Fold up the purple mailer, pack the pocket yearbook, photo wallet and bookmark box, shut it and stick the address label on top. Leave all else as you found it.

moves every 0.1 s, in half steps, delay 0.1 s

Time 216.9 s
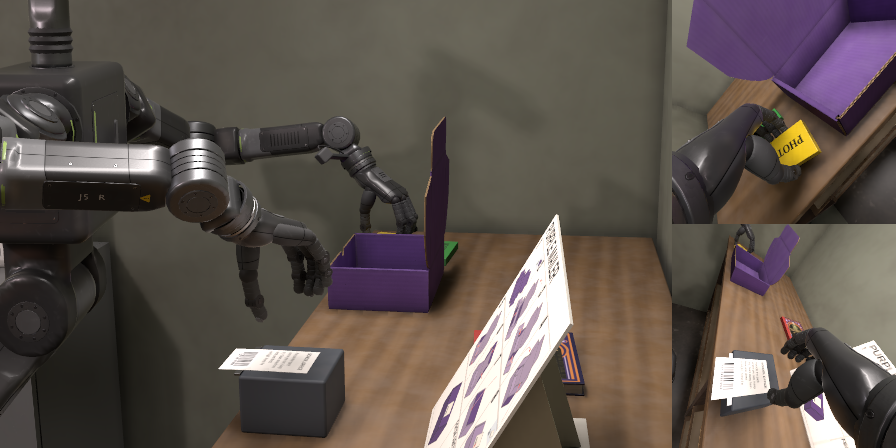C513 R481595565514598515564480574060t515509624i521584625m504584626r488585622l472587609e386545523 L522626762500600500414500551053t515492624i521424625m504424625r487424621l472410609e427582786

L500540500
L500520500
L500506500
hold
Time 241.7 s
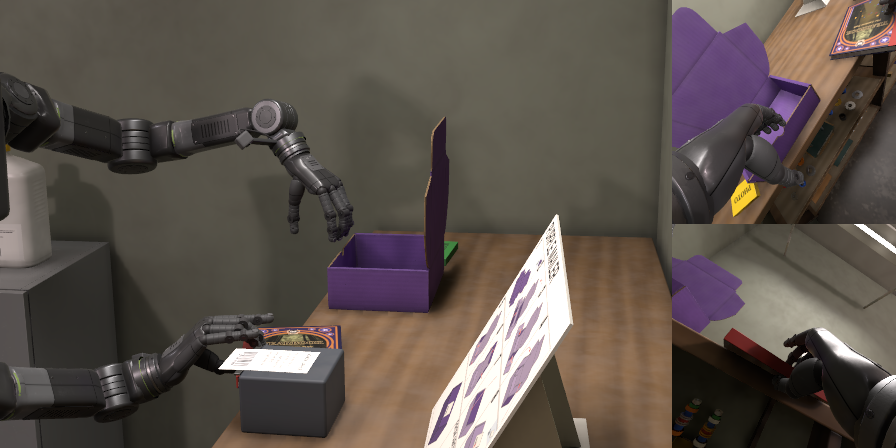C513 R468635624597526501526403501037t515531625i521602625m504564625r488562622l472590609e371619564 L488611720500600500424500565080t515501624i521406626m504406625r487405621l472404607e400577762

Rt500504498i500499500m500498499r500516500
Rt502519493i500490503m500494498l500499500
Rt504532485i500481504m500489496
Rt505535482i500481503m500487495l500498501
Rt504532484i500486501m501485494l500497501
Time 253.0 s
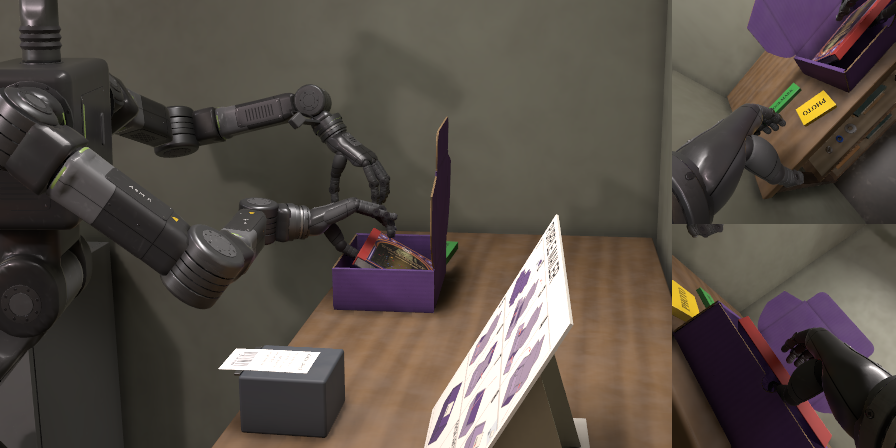C513 R516616712576565498560431539056t517514624i521592626m503577626r488577621l473596606e449601624 L509611789500600500412500548080t515501624i521406626m504406625r487405621l472404607e413577811

Ri500505499r500510500
Rt499493499i500499501r500503499l499506497
Ri500497501m500501500r500498500
Rt501502500i500496500r500497500
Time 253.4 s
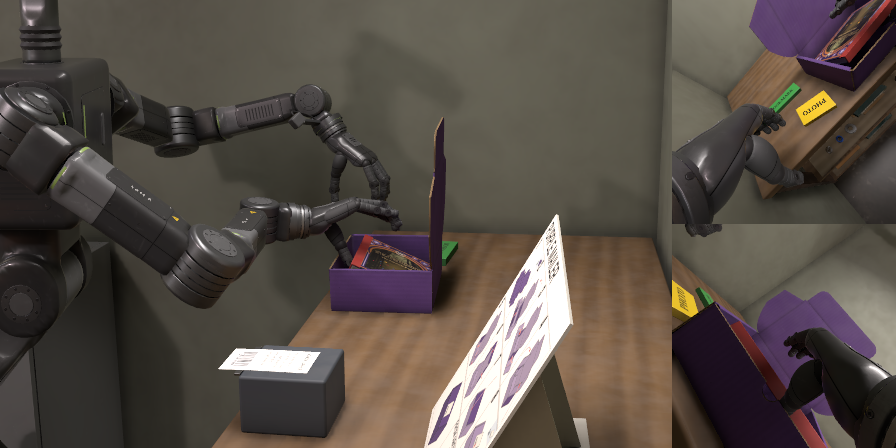C513 R516616712576565498561431539091t511490620i521603625m504589625r488592622l472601604e449601624 L509611789500600500412500548080t515501624i521406626m504406625r487405621l472404607e413577811

Rt502502500i500496500
Rt502502500i500496500
Rt502502500i500497500l500499501
Rt502501500i500496500l500498501
Rt502500501i500496500l500497501
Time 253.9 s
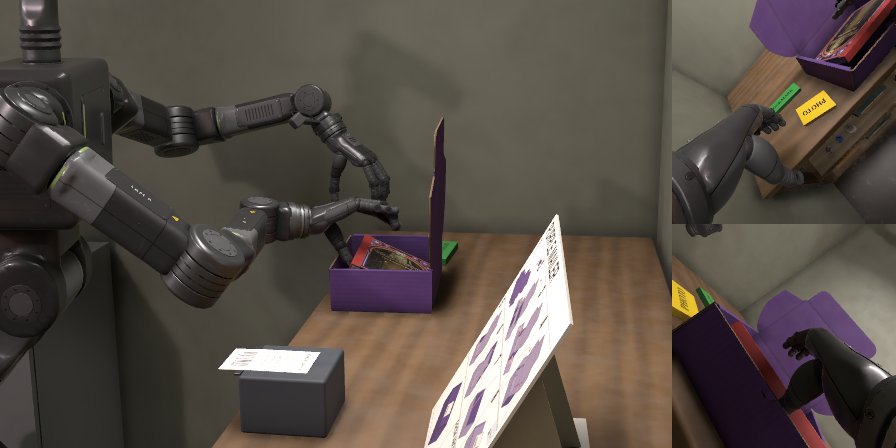C513 R516616712575566498561431540083t512495621i521596625m504589625r488590622l472603603e449601624 L509611789500600500412500548080t515501624i521406626m504406625r487405621l472404607e413577811

Rt503501501i500496500l500497501
Rt503502501i500496500l500497502
Rt503502500i500496500l500497502
Rt503502500l500496502
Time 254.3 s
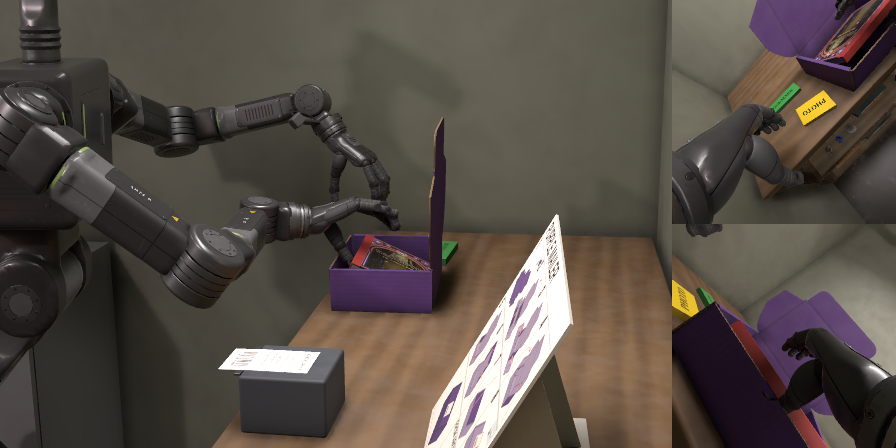C513 R516616712575566498561431540079t514496622i521591625m504589625r488590622l472600605e449601624 L509611789500600500412500548080t515501624i521406626m504406625r487405621l472404607e413577811

hold
R497498500500502500500t502501500l500497501
R495492506502502507500t502501500l500497501
R491486513503502512500t502502501
R489480519505500516500
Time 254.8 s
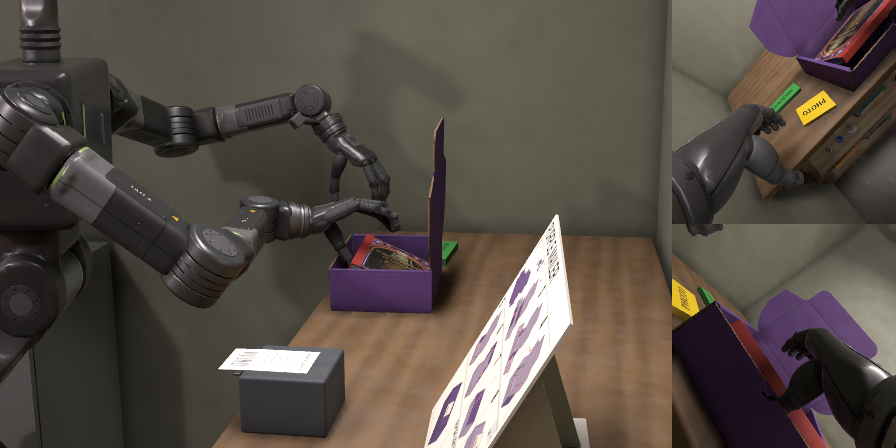C513 R516616712574567498562433540077t515498621i521589625m504589625r488590622l472595607e449601624 L509611789500600500412500548080t515501624i521406626m504406625r487405621l472404607e413577811

R489480519504500518500t500503501l500499501
R492486514506500519500
R495494506505500521500l500498501
R500502500505500521500t499502500e507488508
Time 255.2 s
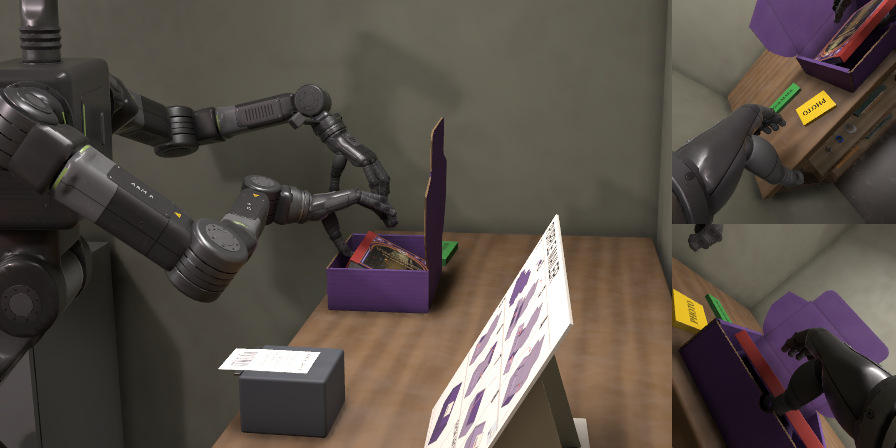C513 R514614716565576501570439537075t516499623i521589625m504589625r488590622l472594608e450599628 L509611789500600500412500548080t515501624i521406626m504406625r487405621l472404607e413577811

R503504500505500521500t499502500
R503504500505502521500t499503500
R503506500505500521500
R503508500505500521500t500503501
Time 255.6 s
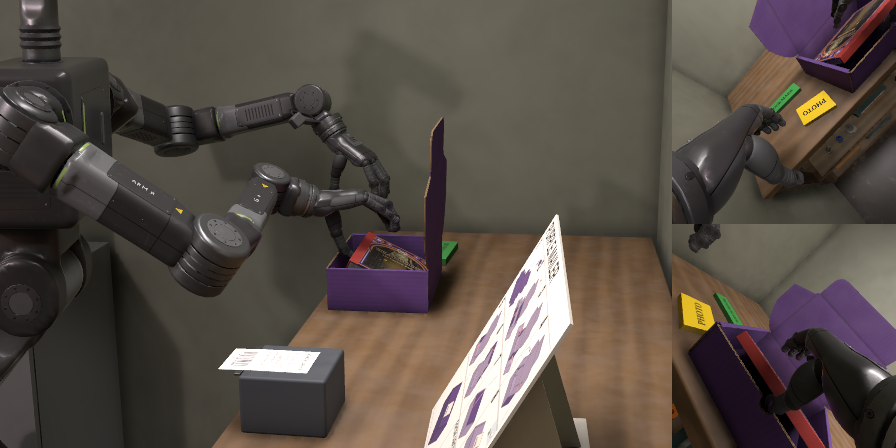C513 R514615716554584503578449536074t515501623i521589625m504589625r488590622l472592608e451598629 L509611789500600500412500548080t515501624i521406626m504406625r487405621l472404607e413577811

R504508498505500521500t500503501
R503508500505500521500t500504501
R503508500505500521500
R503510500505500521500t500504500
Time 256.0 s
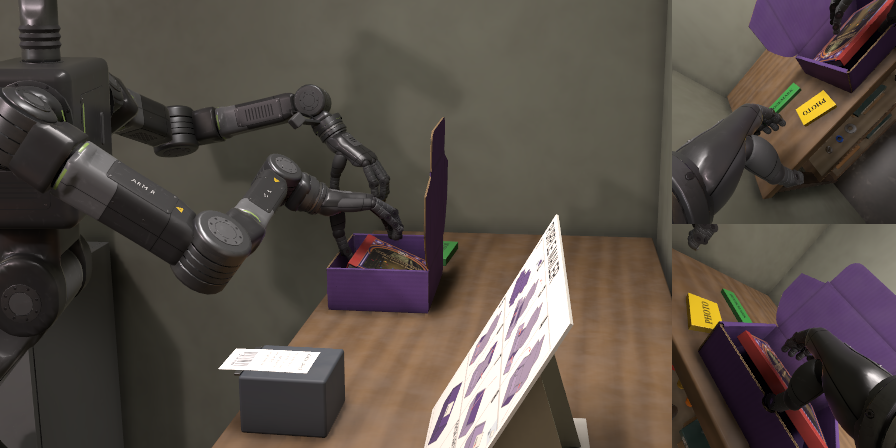C513 R514618717541591506585459534072t515502624i521589625m504589625r488590622l472592608e451597629 L509611789500600500412500548080t515501624i521406626m504406625r487405621l472404607e413577811

R501512498505500521500t500505500
R500512500505500521500
R500514500505500521500t500505500
R499516502505500521500
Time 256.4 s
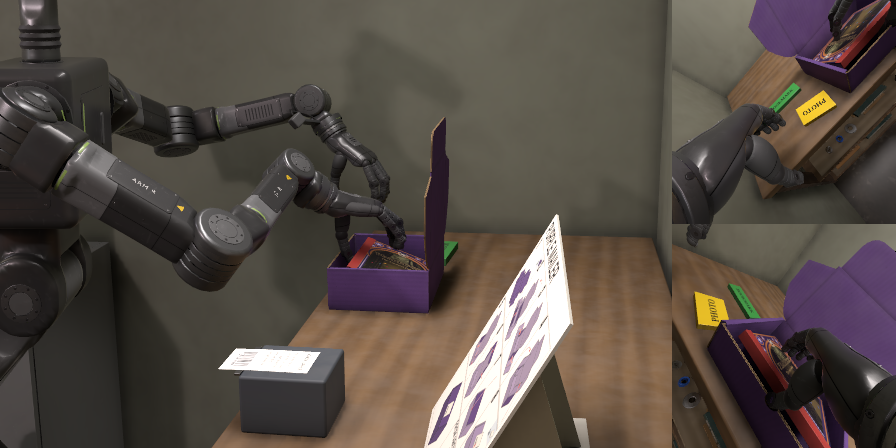C513 R514620717528596509590471533071t515504624i521589625m504589625r488590622l472592608e452596631 L509611789500600500412500548080t515501624i521406626m504406625r487405621l472404607e413577811

R498520503504500518500e504494508
R494520505503500512500t501504501e505494506
R491520506502500507500t502504501e505496504
R492512504e502498504
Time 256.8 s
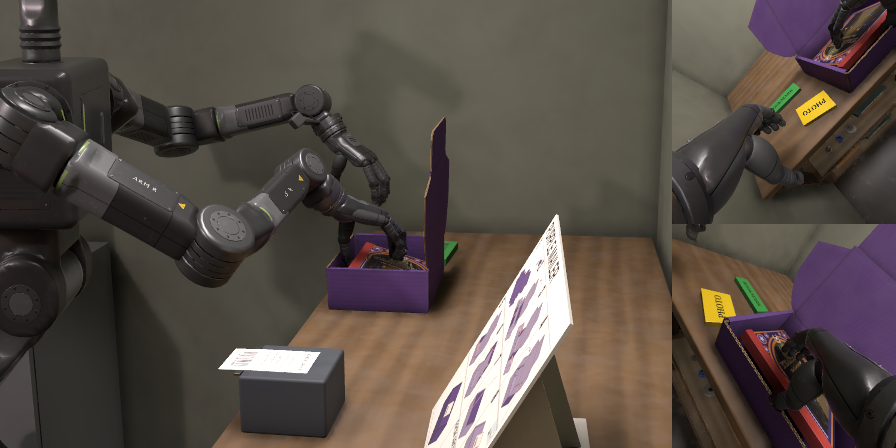C513 R514624718515598511593482533070t513505624i521589625m504589625r488590622l472592608e453595632 L509611789500600500412500548080t515501624i521406626m504406625r487405621l472404607e413577811

hold
Rt502503500
Rt502503500
hold
R500492500499500504500t503503500
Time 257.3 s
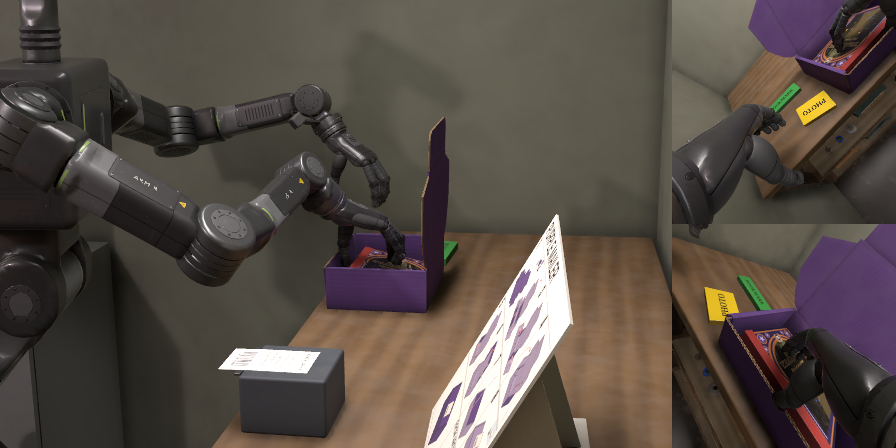C513 R513626719514598512593483533070t514505624i521589625m504590625r488590622l472592608e453595632 L509611789500600500412500548080t515501624i521406626m504406625r487405621l472404607e413577811

R506474499502500511500e520466503
R508450499504502515500e530448502
R512426497504502515500e533438502
R512420494502500514500t499500500e532434504
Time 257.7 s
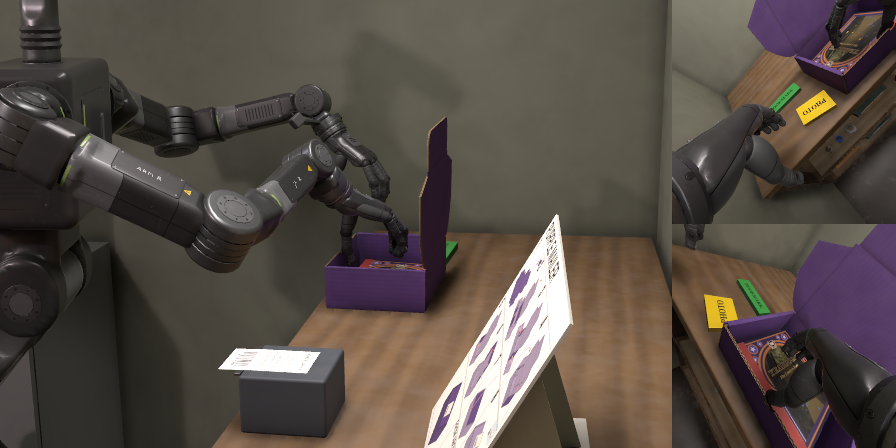C513 R514620719507599514594489532067t517507624i521589625m504589625r488590622l472592608e456590632 L509611789500600499412500548080t515501624i521406626m504406625r487405621l472404607e413577811

R512414494502500514500t498497500e529432504
R508434493e519450504
R502462497501500506500
hold
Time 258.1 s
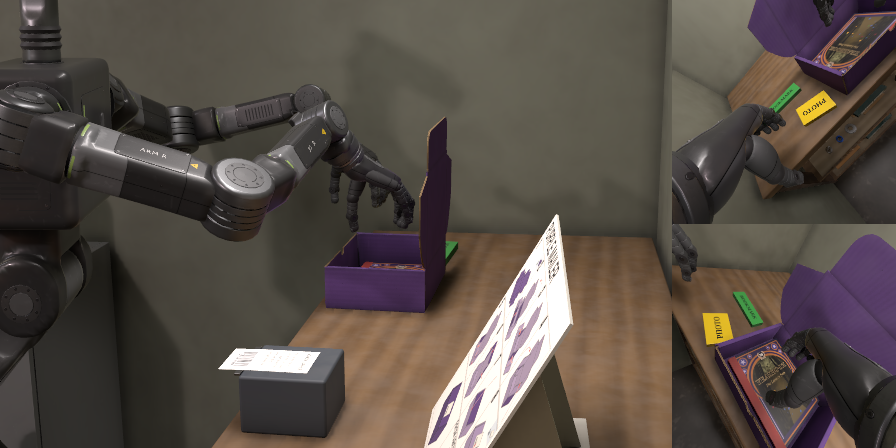C513 R516606718500599515595496532069t516505625i521589625m504589625r488590622l472592608e461578632 L509611789500600500412500548080t515501624i521406626m504406625r487405621l472404607e413577811

R498496499
hold
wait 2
R484494454500494497500 L515498462t500506500i500493500m500494500r500494500l500495498
R468490408499490494500 L533498425m500493500r500493500l500494497
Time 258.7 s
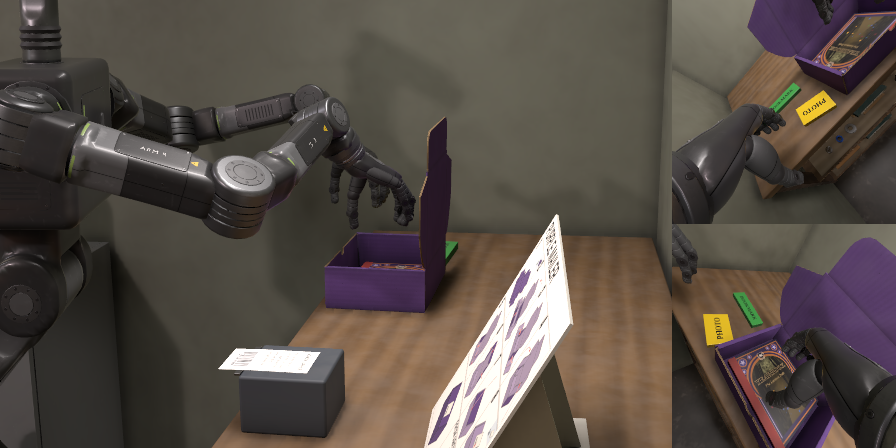C513 R516606718499599515595496532070t516505624i521589625m504589625r488590622l472592608e462577632 L509611789500600500412500548080t515501624i521406626m504406625r487405621l472404607e413577811

R462490376500486493500 L543498400t500505500
R460490375501486496500 L546496400501502498500
R460490379501484496500e468506378 L543498403
R459488383499484494500 L541500413501502498500
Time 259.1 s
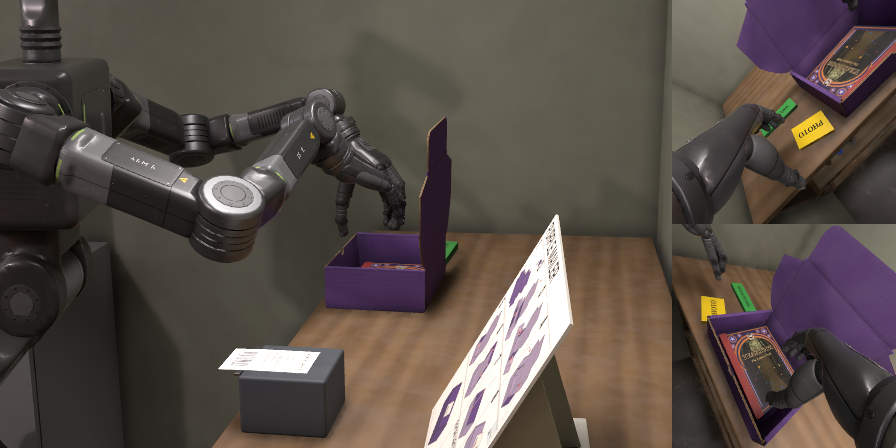C513 R510604699502599515592492539070t516505624i521589625m504589625r488590622l472592608e458581611 L516611773500600500412500548093t515508624i521399626m504399625r487398621l472400605e424582805

R457488382499484494500 L526498444
R458488381498486496500
R458488381498486496500 L498496496500500500500
R458488381499486494500
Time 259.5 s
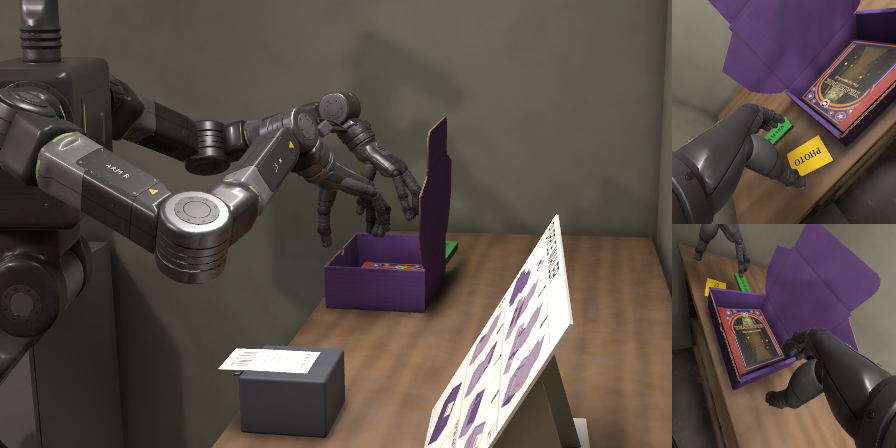C513 R503602676504599515587489548070t515505624i521589625m504589625r488590622l472592608e449581588 L522611761500600500413500549093t515507625i521399626m504399625r487398621l472400605e431584798

R458488381501484496500
R461488380501484496500
R461488380499486494500
R460490382498486496500
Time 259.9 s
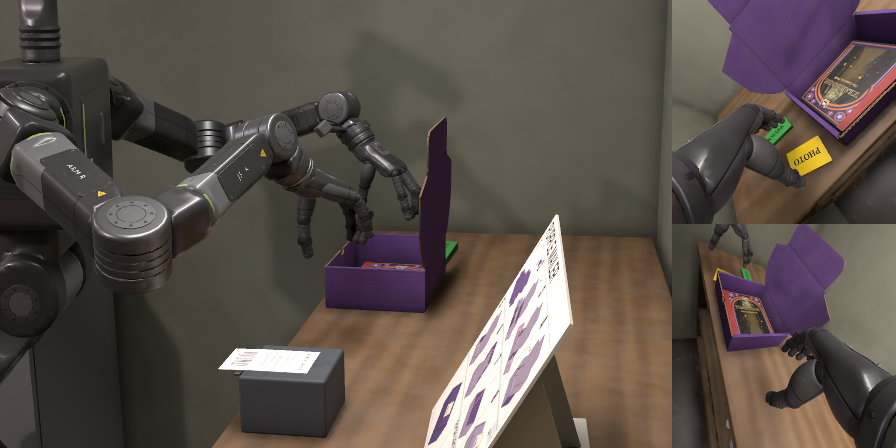C513 R495600653507599515581486557070t515505624i521589625m504589625r488590622l472592608e432578567 L522611761500600500413500549093t515507625i521399626m504399625r487398621l472400605e431584798

R460490382498486496500
R460488382499484494500
R462488383499486494500
R462488383501486496500
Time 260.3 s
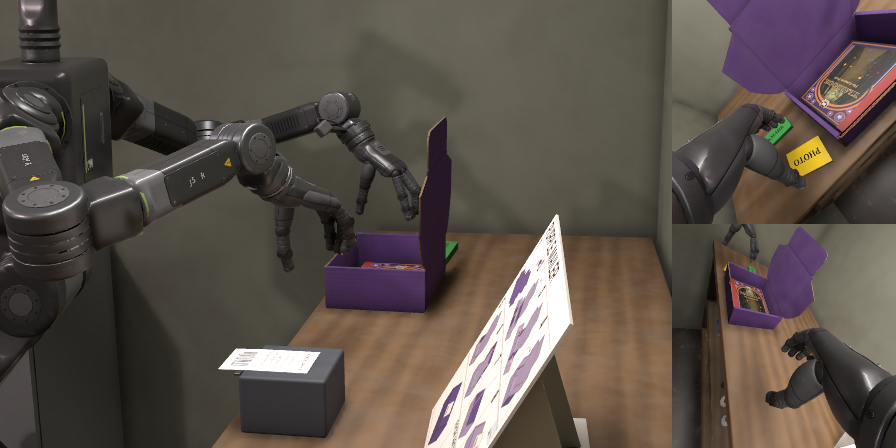C513 R488598630509598515574483565070t515505624i521589625m504589625r488590622l472592608e411568552 L522611761500600500413500549093t515507625i521399626m504399625r487398621l472400605e431584798

R460490382501486496500
R459490383499484494500
R460488385499484494500
R464488392499486494500
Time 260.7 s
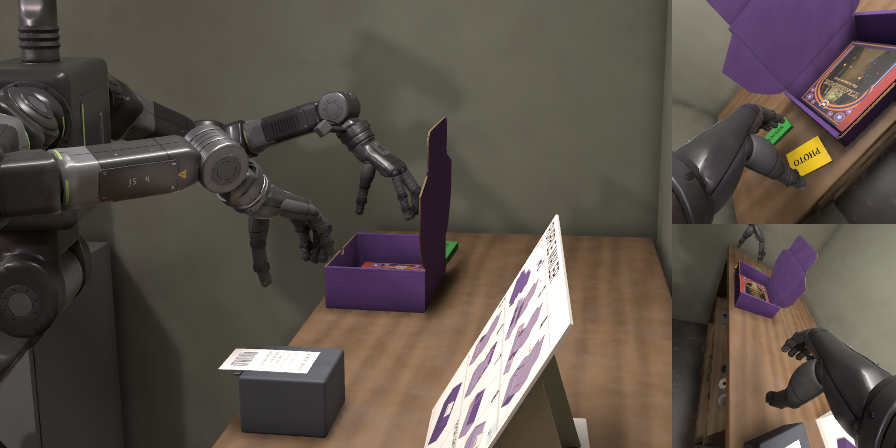C513 R480596606512598516567480572070t515505624i521589625m504589625r488590622l472592608e391553545 L522611760500600500413500549093t515507625i521399626m504399625r487398621l472400605e431584798

R477492429
hold
R498498499
hold
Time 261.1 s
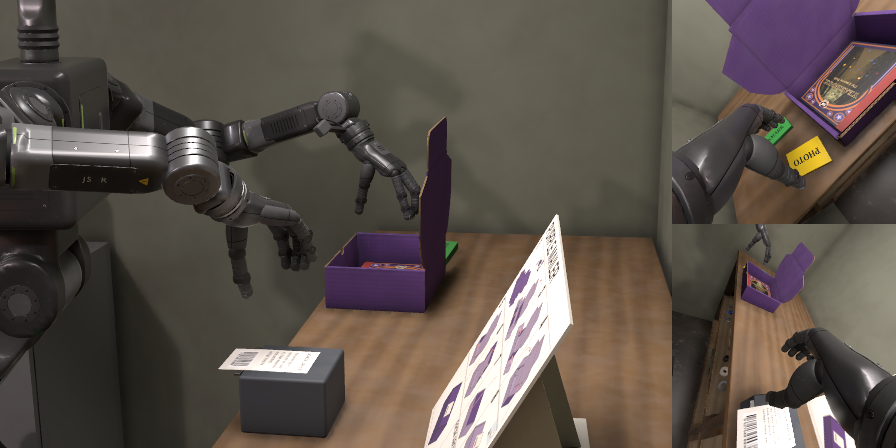C513 R475595591514598516562479575070t515505624i521589625m504589625r488590622l472592608e382544545 L522611760500600500413500549093t515507625i521399626m504399625r487398621l472400605e431584798

hold
R499498502500498500500
hold
L499498502
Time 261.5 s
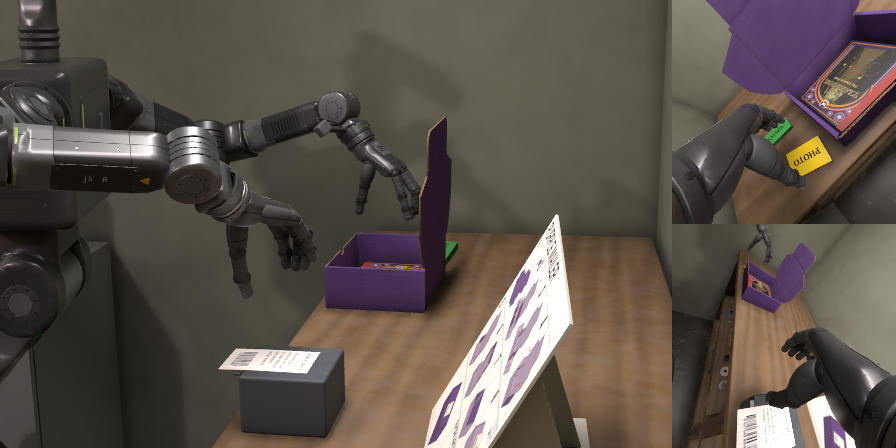C513 R475595591513598516562479576070t515505624i521589625m504589625r488590622l472592608e382544545 L522611761500600500413500549093t515507625i521399626m504399625r487398621l472400605e431584798

R499500502
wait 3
L499532504t500496500i500504500m500505500r500506500l500504502
L497566508
L494588508m500505500r500506500l500504502
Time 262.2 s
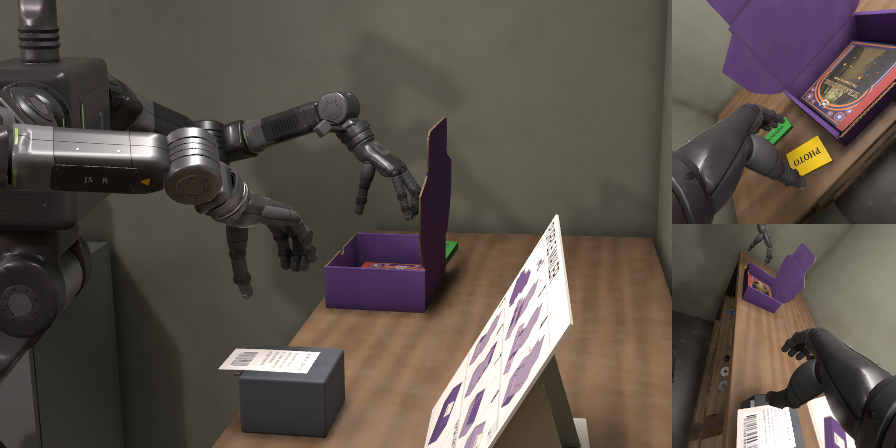C513 R475595591513598517561479576070t515505624i521589625m504589625r488590622l472592608e382544545 L522612761500600500413500549092t515506625i521400626m504400625r487399621l472400605e431584798

L497580508500498500500t500497499i500503499m500505500r500506500l500504502
L499570504t500496500i500503500m500505500r500506500l500504502
L499556502t500496500i500504500m500505500r500506500l500504502
L500532500t500494500i500505500m500505500r500506500l500505502
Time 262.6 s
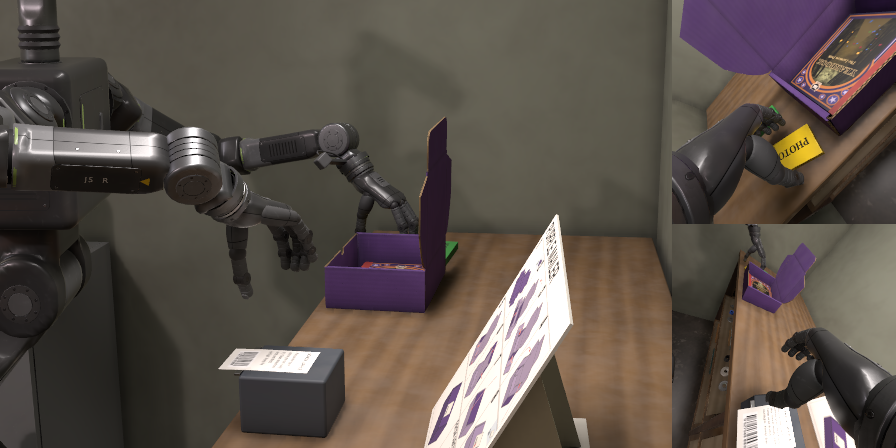C513 R475595592513598516561479576070t515505624i521589625m504589625r488590622l472592608e382544545 L521629762500600500412500548080t515501624i521405625m504407625r487408621l472406608e428590797

Lm500505500r500506500l500505501
Lt500495500i500504500m500505500r500505500l500506501
Lt500495500i500505500m500505500r500505500
Lt500495500i500505500m500505500r500505500l500504500
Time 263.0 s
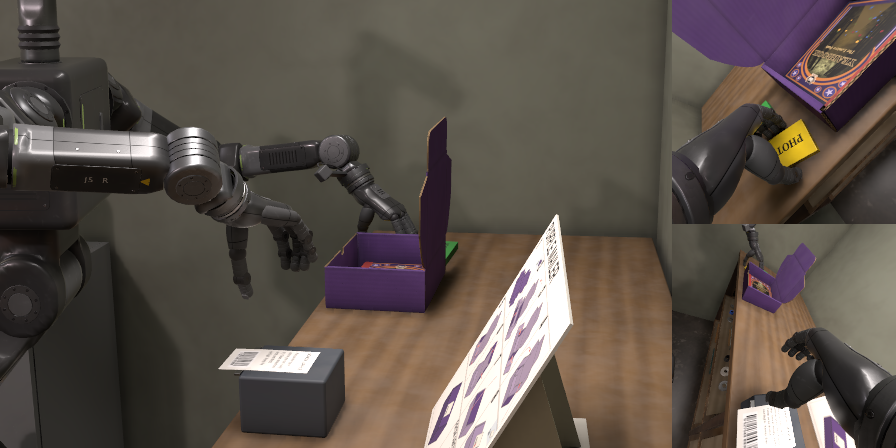C513 R475595592513598517561479576070t515505624i521589625m504589625r488590622l472592608e382544545 L521633762500600500412500548069t515495624i521410625m504413625r487415621l472413609e427591796

Lt500495500i500504500m500505500r500505500l500504500
Lt500496500i500505500m500505500r500505500l500504500
Lt500495500i500505500m500505500r500505500l500504500
Lt499500500i500505500m500505500r500499500l500503500
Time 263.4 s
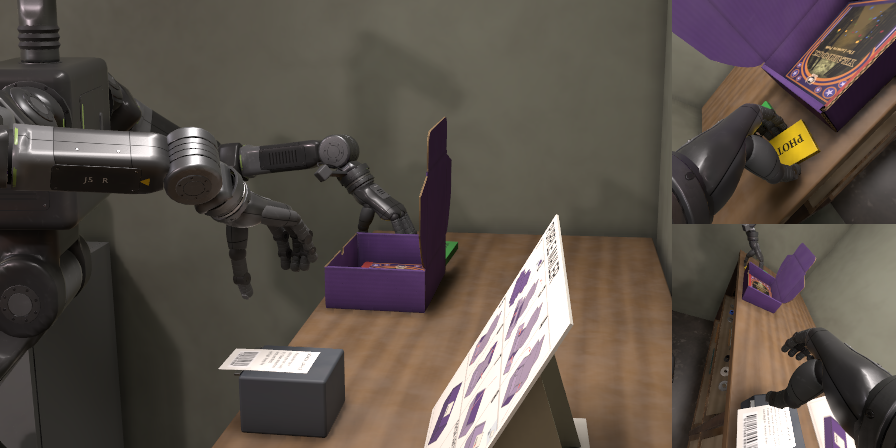C513 R475595592513598517561479576070t515505624i521589625m504589625r488590622l472592608e382544545 L521633762500600500412500548058t515490624i521416625m504419625r487420621l472418610e427591796

Li500505500m501500500r500499500l500504500
Lt499500500i500505500m500499500l500503500
Lt500499500i501500500m500501500l500503500
Lt501492500i500502500m500503500r500501500
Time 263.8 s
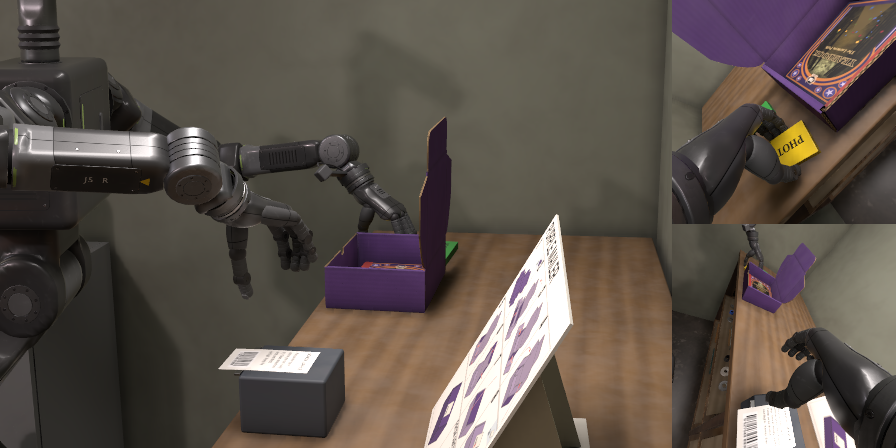C513 R475595592513598517561479576070t515505624i521589625m504589625r488590622l472592608e382544545 L521633762500600500412500548056t515492624i521421626m504420625r487420621l472423610e427591796

Lt501484499i500506499m500505499
Lt501480498i499509499m500505499r500502500
L499488502t501482498m500506499r500502500
L499468502t501481498i500511499m500507499l500502500
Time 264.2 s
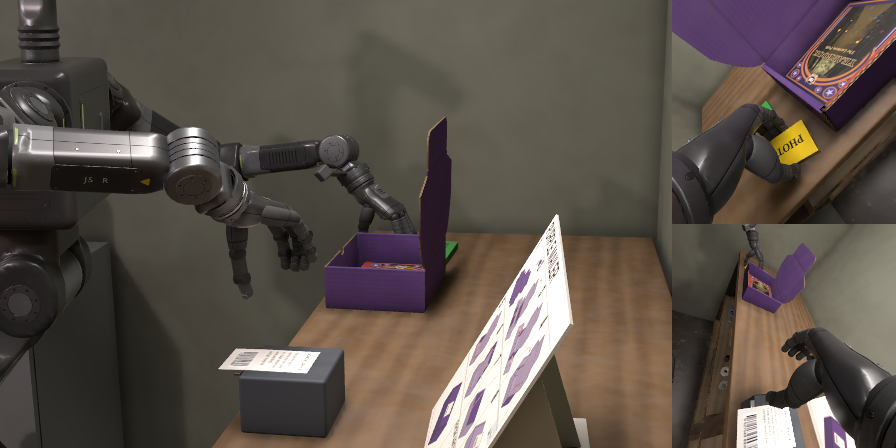C513 R475595592513598517561479576070t515505624i521589625m504589625r488590622l472592608e382544545 L521633762500600500412500548053t515489624i521421625m504421625r487420621l472424610e427591796

L500436500r500502500
L500408500
L500388500r500502500
L499382502
